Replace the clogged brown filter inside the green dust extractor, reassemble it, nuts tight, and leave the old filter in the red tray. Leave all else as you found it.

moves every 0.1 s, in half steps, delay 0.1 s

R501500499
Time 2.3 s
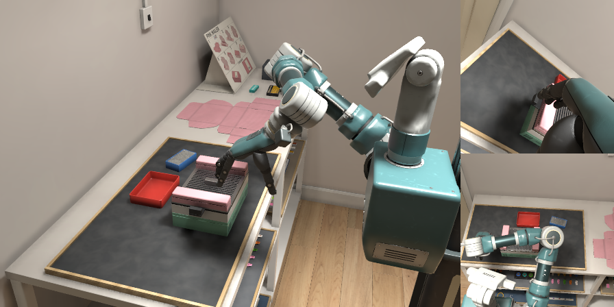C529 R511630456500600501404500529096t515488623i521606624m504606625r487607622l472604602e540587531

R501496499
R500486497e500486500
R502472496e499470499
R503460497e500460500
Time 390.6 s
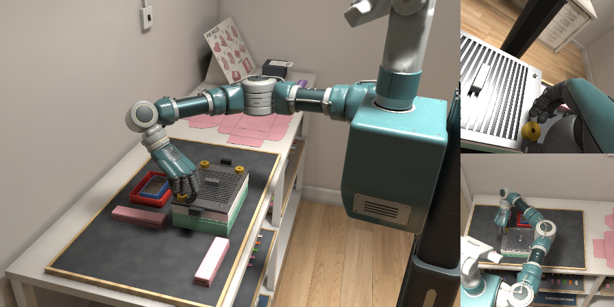C529 R473658487500600499591499458028t515525624i524568625m506567625r490540566l478540560e521605527

R501500501503498500500i500496500m500496500
Ri500496500m500496500
Ri500496500m500496500
Ri500496500m500501500
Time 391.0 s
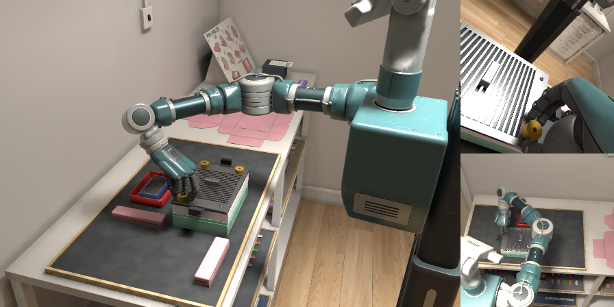C529 R473658488500600500591500459025t515524624i524563625m506563625r490540566l478540560e521605527

R502500496501512501500i500496500m500501500
R502500496501554501500t500501500i500501500m500499500e520504536
R500498497501598501500t500506499i499499499m500496499r500500499l501500499
R501496499500616503500t501512498i499496499m500494498r500500497l501500498e560510587
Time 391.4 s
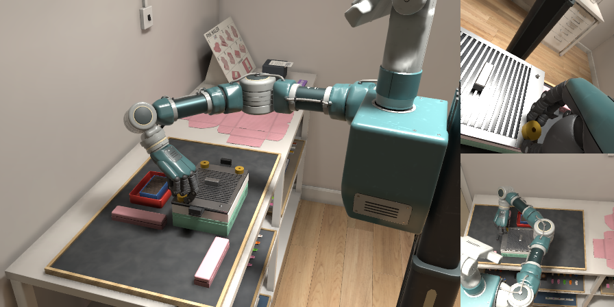C529 R473658487500600501577501436024t515524624i524562625m506563625r490540566l478540560e525606535

R503498497499620501500t501517496i499492498m500492497l501500497
R502496496499620501500r500500497e575496583
R502496496499618501500t502516496i499492498m500490497r500500497l501500498
R500496494500602503500t503516496r500500497l501500498e559456554
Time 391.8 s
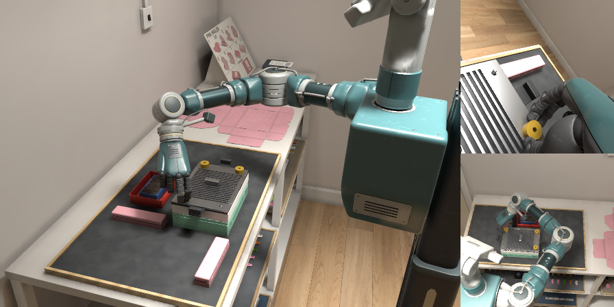C529 R472658487500600502499502400018t514528624i524561625m506562625r490540563l479540557e541605553

R500496494500588503500m499490496r500500497l500500498
R499496496499580501500r500500497l500500498
R500496497499572501500e514398503
R501498499500564503500r500501497l500501498
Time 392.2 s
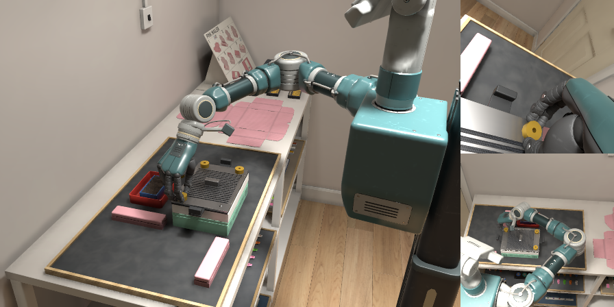C529 R472658487501600501444501417018t515527624i524560625m506561625r490540560l479540554e547597557

R500498500501562501500e500446492
R500498500500564500500
R501498499501568501500i498492497r500501499l500501498
R501498499500572503500
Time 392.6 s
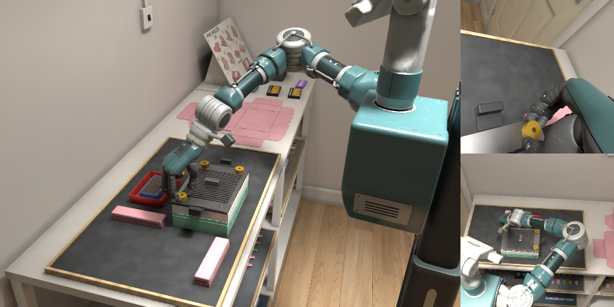C529 R472658487501600500412501452018t515528624i524560625m506561625r490541557l478541552e547582556

R501498499500574503500
R503498497500590500500r499501499
R503500497500610500500e437506444
R503500497501618501500
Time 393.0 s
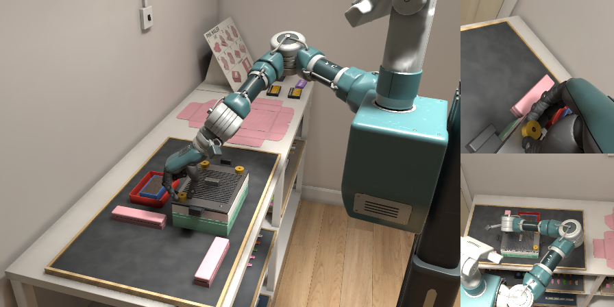C529 R472658488500600500402500519018t516528624i524561625m506561625r490542556l478542551e537585548

R504500496501616501500e429510422
R504500496500586500500
R504500496501548499500t501512497i499493498m500493497r500501500
R504498496501512499500t501505499i500497499m500497499
